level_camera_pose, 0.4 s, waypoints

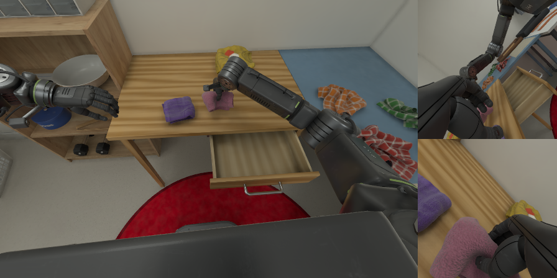R 37 465 500, 0 100 0, -20 0 98, 13, tips 14 30 103, 18 57 105, 4 55 106, -11 53 102, -23 51 92. L -283 350 302, 42 90 13, -90 43 -4, 31, tips 13 -18 104, 18 -61 105, 3 -61 105, -11 -61 102, -23 -63 91. Base. Head -6 57. Camera 1332, 0 84 54, 100 0 0
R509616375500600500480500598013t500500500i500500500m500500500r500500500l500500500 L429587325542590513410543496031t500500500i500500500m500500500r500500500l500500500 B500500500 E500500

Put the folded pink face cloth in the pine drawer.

R540617350499600502484497599000t501522490i499483494m500489496r501496499 L429587325542590512410543496030r500501500 E500499
